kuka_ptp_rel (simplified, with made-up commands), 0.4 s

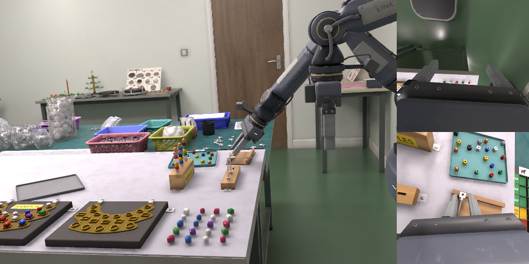R joints -23 52 -39 92 77 7 86, 656 -230 908, 64 -3 -77, 25 -93 25, 23. L joints -6 0 -14 105 -21 73 -2, 363 330 1079, 0 0 -100, 0 100 0, 110. Torso joints 525. Base. Camera 408 1239 1297, 25 -95 -21, -97 -23 -8

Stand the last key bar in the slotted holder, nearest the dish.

R: PTP_REL {A1 -2.45, A2 1.88, A3 -4.37, A4 -0.30, A5 2.86, A6 3.10, A7 18.42}
